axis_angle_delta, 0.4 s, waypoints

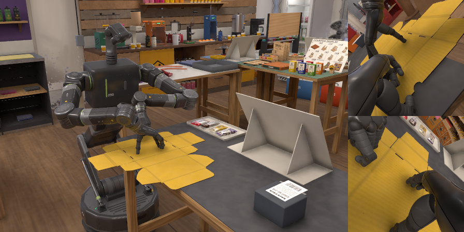R 569 -54 15, 2 3 -100, 0 100 3, 96, tips 15 -11 123, 21 104 125, 4 105 125, -13 105 122, -28 103 103. L 420 -23 3, 19 -7 -98, -92 33 -20, 29, tips 17 -16 107, 16 -76 107, 6 -43 74, -10 -40 66, -21 -39 60. Base. Camera 1795 -678 643, -80 50 -32, 53 84 -2

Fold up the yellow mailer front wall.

right position: -0.2 -0.1 -1.7; rotation: -0.85 0.53 -0.04 2.0; thumb: 0.1 0.5 0.1; index: 0.0 0.1 0.0; middle: -0.2 0.3 0.1; little: 0.0 0.0 0.0
left position: 0.4 0.0 1.6; rotation: -0.34 -0.94 -0.01 17.7; gripper: 2.5; thumb: -0.2 -0.4 -0.2; index: 0.0 0.0 0.0; middle: 0.0 0.0 -0.1; ring: 0.0 0.0 -0.1; little: 0.0 0.0 0.0
base: 0.0 0.0 0.0
